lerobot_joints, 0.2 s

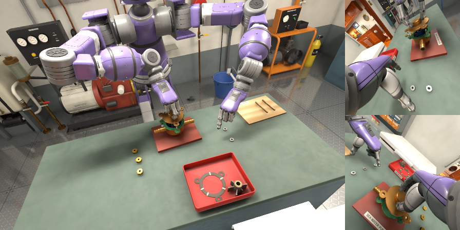R joints 118 27 -106 131 -136 81 -81, 410 7 138, 0 1 -100, 98 22 0, 30, tips 15 24 124, 24 69 125, 6 70 125, -10 43 56. L joints 119 66 -118 105 108 -32 -37, 472 225 71, 0 0 -100, -49 87 0, 72, tips 15 12 123, 16 -105 124, 6 -44 76, -10 -40 69. Torso joints 432. Base. Camera 952 -94 607, -74 14 -66, 28 95 -12
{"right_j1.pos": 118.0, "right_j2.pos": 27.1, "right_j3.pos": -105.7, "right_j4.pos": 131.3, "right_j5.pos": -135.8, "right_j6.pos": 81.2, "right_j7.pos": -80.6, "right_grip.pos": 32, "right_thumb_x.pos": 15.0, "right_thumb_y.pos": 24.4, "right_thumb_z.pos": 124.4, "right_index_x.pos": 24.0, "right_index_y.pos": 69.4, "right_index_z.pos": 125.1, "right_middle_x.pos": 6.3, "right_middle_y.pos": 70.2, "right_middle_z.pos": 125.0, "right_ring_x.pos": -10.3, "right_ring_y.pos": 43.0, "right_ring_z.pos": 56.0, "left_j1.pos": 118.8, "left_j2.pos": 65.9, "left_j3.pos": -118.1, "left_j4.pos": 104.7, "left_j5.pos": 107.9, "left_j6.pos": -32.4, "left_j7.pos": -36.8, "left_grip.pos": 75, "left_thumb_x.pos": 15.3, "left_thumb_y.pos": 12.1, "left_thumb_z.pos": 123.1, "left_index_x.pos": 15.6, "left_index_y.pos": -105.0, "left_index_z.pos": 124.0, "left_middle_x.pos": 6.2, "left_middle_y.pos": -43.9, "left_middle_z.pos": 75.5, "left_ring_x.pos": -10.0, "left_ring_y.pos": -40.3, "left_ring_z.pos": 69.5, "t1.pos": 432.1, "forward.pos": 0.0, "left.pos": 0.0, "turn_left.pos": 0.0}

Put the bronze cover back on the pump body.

{"right_j1.pos": 118.2, "right_j2.pos": 27.1, "right_j3.pos": -105.7, "right_j4.pos": 131.2, "right_j5.pos": -135.4, "right_j6.pos": 81.2, "right_j7.pos": -80.9, "right_grip.pos": 16, "right_thumb_x.pos": 16.5, "right_thumb_y.pos": 43.4, "right_thumb_z.pos": 119.4, "right_index_x.pos": 22.6, "right_index_y.pos": 60.4, "right_index_z.pos": 123.0, "right_middle_x.pos": 6.1, "right_middle_y.pos": 59.3, "right_middle_z.pos": 121.1, "right_ring_x.pos": -10.2, "right_ring_y.pos": 42.3, "right_ring_z.pos": 56.6, "left_j1.pos": 118.8, "left_j2.pos": 65.9, "left_j3.pos": -118.1, "left_j4.pos": 104.8, "left_j5.pos": 107.9, "left_j6.pos": -32.4, "left_j7.pos": -36.8, "left_grip.pos": 73, "left_thumb_x.pos": 15.3, "left_thumb_y.pos": 9.6, "left_thumb_z.pos": 123.6, "left_index_x.pos": 15.4, "left_index_y.pos": -102.6, "left_index_z.pos": 124.5, "left_middle_x.pos": 6.3, "left_middle_y.pos": -43.6, "left_middle_z.pos": 74.9, "left_ring_x.pos": -10.0, "left_ring_y.pos": -40.0, "left_ring_z.pos": 66.1, "t1.pos": 432.2, "forward.pos": -0.1, "left.pos": 0.1, "turn_left.pos": 0.0}
